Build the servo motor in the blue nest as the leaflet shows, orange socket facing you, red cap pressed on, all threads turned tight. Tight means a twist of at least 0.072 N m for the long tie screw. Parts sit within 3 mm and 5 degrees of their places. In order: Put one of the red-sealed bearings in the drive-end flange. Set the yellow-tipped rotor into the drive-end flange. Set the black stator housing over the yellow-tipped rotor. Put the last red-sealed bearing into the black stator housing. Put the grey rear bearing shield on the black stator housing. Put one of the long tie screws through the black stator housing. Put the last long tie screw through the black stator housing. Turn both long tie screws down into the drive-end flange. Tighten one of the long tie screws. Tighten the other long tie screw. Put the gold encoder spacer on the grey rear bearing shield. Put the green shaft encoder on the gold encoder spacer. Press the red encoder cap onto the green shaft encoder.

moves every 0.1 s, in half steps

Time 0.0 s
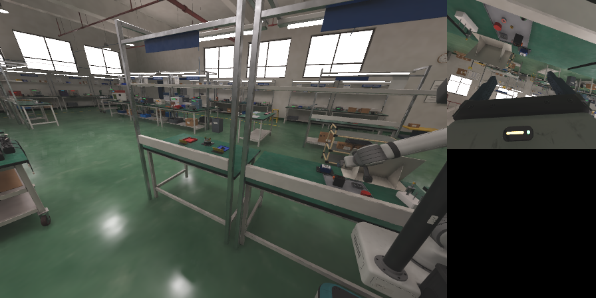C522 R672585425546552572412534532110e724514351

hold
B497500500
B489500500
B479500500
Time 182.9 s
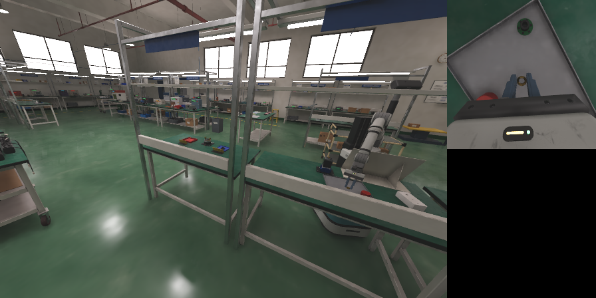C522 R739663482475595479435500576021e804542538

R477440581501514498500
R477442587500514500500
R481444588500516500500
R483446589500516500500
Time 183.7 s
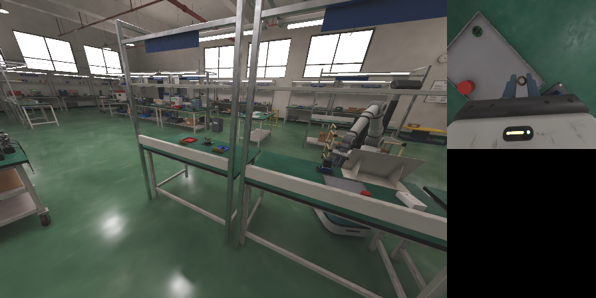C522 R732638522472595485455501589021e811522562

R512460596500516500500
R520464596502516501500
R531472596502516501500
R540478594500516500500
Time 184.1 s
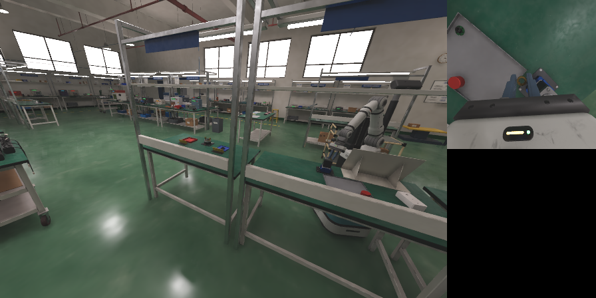C522 R737631543470595489466500594021e819514573

R544482587500514500500
R542486580500512500500
R536492566503510499500
R526498550503510499500
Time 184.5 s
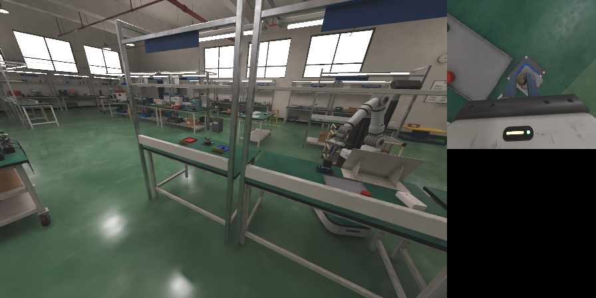C522 R746628559469595492474500597021e829508580

R516506530
R508512515500504500500
hold
hold
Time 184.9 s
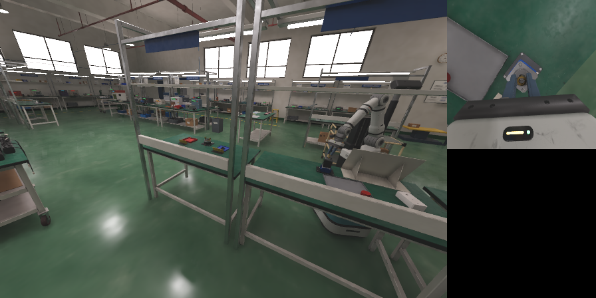C522 R747630562469595493477500597021e830508582

R500500500
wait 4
R498508499
R496518499
R496528499
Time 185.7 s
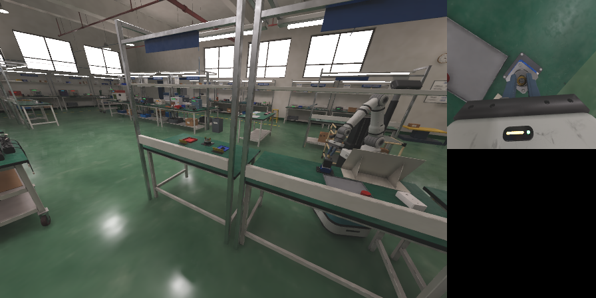C522 R747632562469595493477500597021e828508581

R500530500
R500524500
R500514500
R500506500
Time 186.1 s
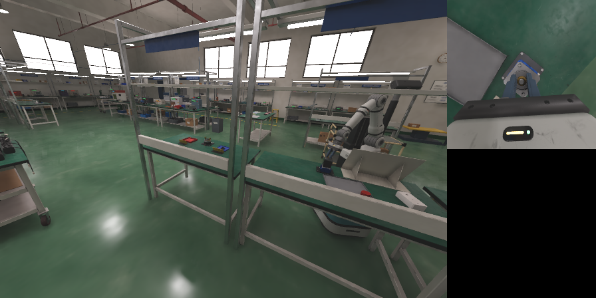C522 R747637562469595493477500597021e824510580

hold
hold
R500500500500500500511
hold
hold
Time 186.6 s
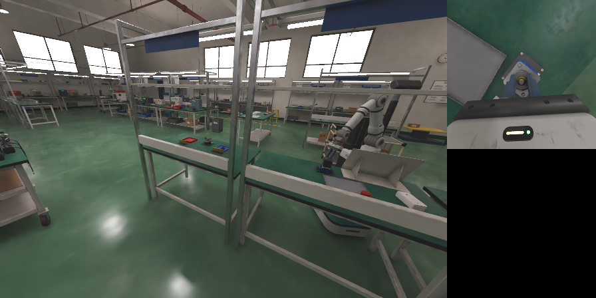C522 R747637561469595493477500597027e824510580

hold
hold
hold
R500496500
R499478496
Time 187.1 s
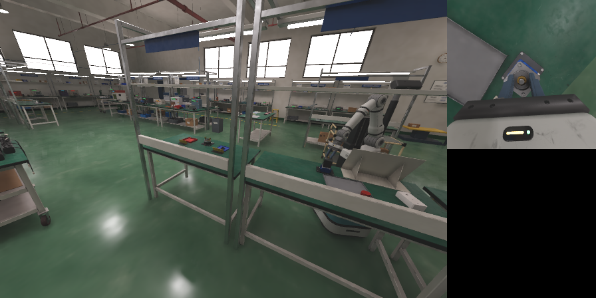C522 R747637562469595493477500597032e824510580

R494460486500498500500
R484464451499494502500
R473482418499490502500
R467494399500486500500
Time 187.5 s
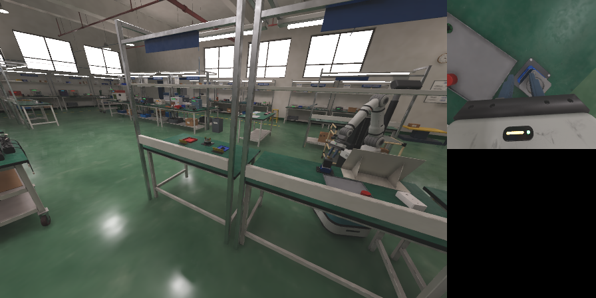C522 R743631552468594491473500596032e826510578

R467498397499486502500
R469500398497488501500
R467502397497486501500
R465506397497486501500
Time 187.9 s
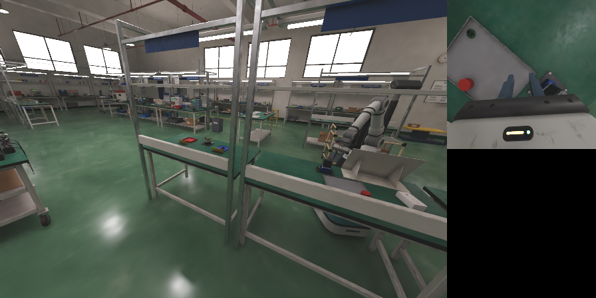C522 R736631530469594488463500593032e819515568

R467510399499486504500
R468512400499488504500
R467516399497488503500
R467522399497486501500
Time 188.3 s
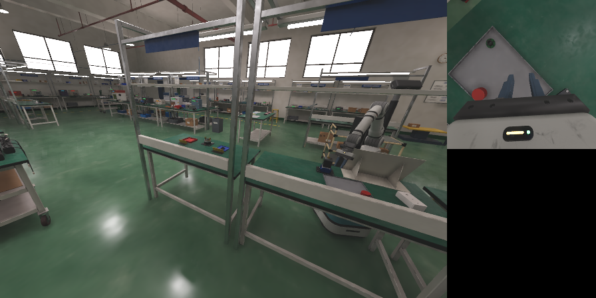C522 R728634505469593483454500589032e812523557

R468526402497486501508
R469532404499486504500
R469536404499486504500
R469538406497488501500
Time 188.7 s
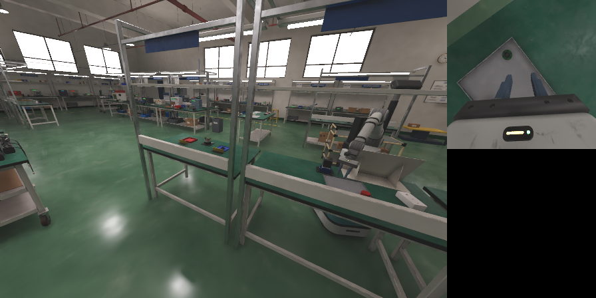C522 R722642484469593480445500583040e804535546

R470540409497488501500
R473550420497488503500
R476558436497490503500
R483558461499492502500
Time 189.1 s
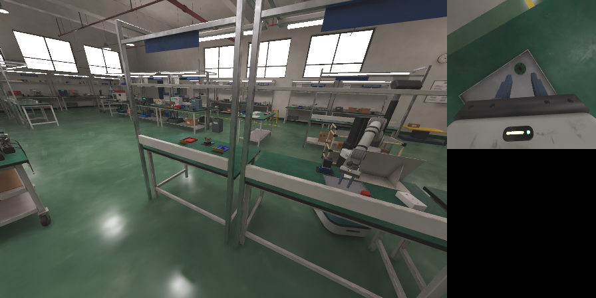C522 R717651470470592477439500579040e798551535

R490550480499494502500
R494536492
R497522497
R498510499
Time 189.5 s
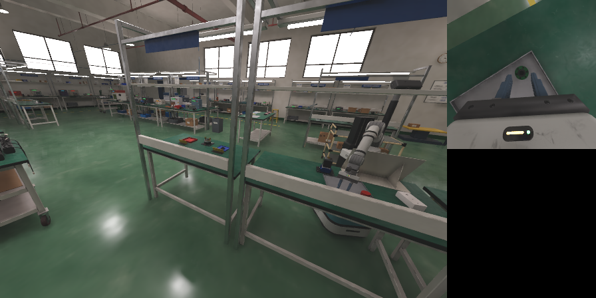C522 R715660467470592476437500578040e795559533

hold
hold
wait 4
R498516499
R497534497
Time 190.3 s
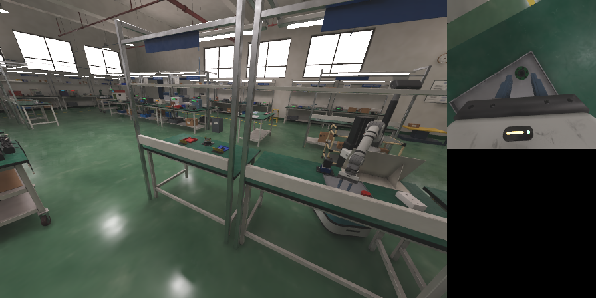C522 R715661467470592476437500578040e795560533

R494544494
R490540491
R490530493
R493518496
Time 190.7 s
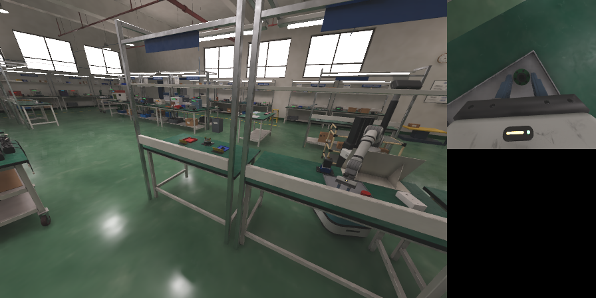C522 R714669465470592476437500578040e793567531

hold
R500502500
hold
hold
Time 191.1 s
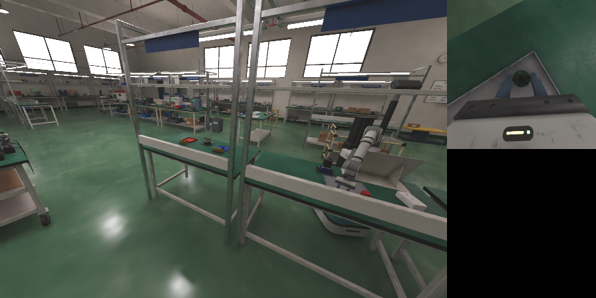C522 R713671465470592476437500578040e792568530

R500498500500500500460
hold
hold
hold
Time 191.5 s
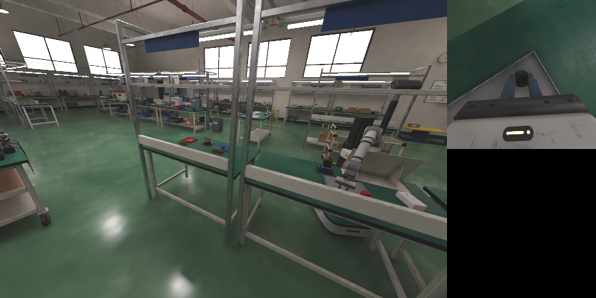C522 R713671465470592476437500578022e793568530

hold
hold
R500496500
R501476503
R505454510
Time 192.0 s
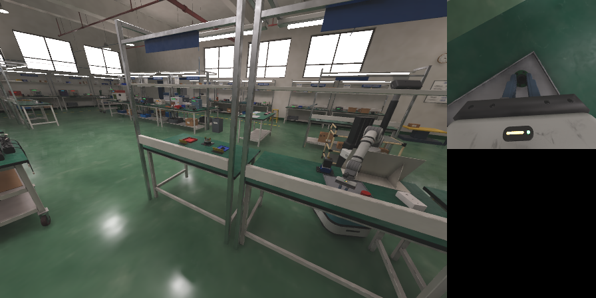C522 R713669465470592476437500578021e793567531

R515442538500504500500
R525440568500510500500
R530442585501512498500
R533446590501512498500
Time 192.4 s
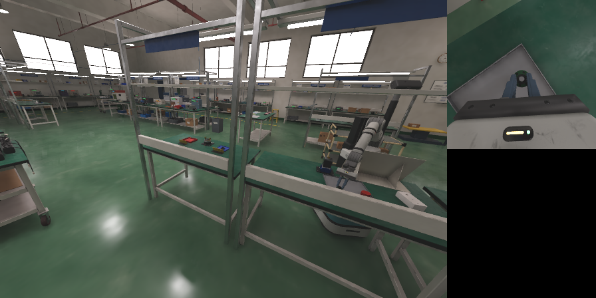C522 R717656477468592477441500581021e797549538

R532450592501512498500
R532450592500514500500
R533452594502514501500
R533454594503512499500
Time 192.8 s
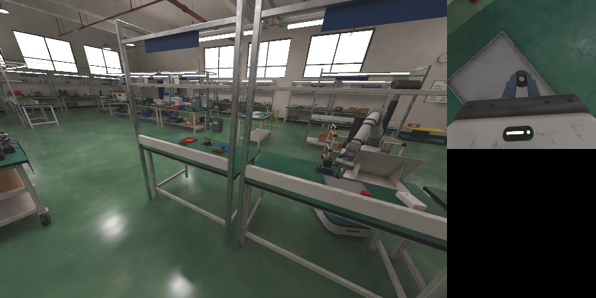C522 R724646497466592480449500586021e805533550

R533456594501512498500
R533458594500514500500
R533460594500514500500
R533462594503512499500
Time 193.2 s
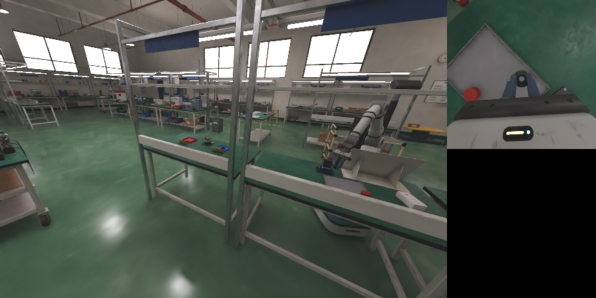C522 R732636517464592483458501591021e814520561

R534468599503512499500
R536472599500512500500
R536478599500512500500
R536482599500514500500
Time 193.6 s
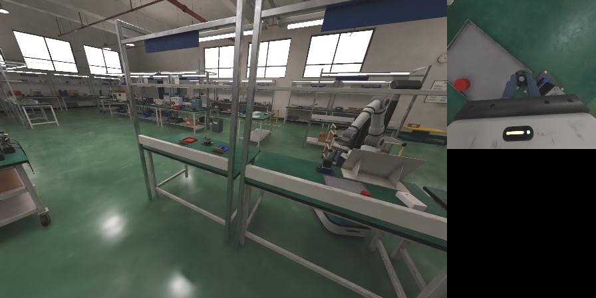C522 R739630538463592486466501594021e824511573

R535486595503512499500
R531488587503512499500
R525492573500510500500
R520498557500508500500
